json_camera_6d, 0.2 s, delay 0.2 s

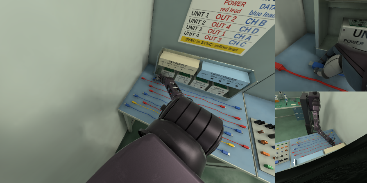R 159 -115 876, -55 22 80, 44 -74 51, 4, tips 14 27 104, 13 50 105, 5 37 59, -8 34 53, -18 33 47. Base. Head -45 55. Camera 1525, 0 -57 -82
{"arm": {"position": [0.159, -0.115, 0.876], "rotation": [-0.704, -0.637, -0.313, 0.443, -0.739, 0.507], "gripper": 0.004, "thumb": [0.014, 0.027, 0.104], "index": [0.013, 0.050, 0.105], "middle": [0.005, 0.037, 0.059], "ring": [-0.008, 0.034, 0.053], "little": [-0.018, 0.033, 0.047]}, "base": [0.000, 0.000, 0.000], "head": [-0.784, 0.961]}

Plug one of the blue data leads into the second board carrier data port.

{"arm": {"position": [0.159, -0.138, 0.840], "rotation": [-0.701, -0.644, -0.306, 0.451, -0.733, 0.509], "gripper": 0.000, "thumb": [0.013, 0.034, 0.102], "index": [0.014, 0.043, 0.103], "middle": [0.005, 0.037, 0.056], "ring": [-0.008, 0.034, 0.050], "little": [-0.018, 0.034, 0.045]}, "base": [0.000, 0.000, 0.000], "head": [-0.782, 0.961]}
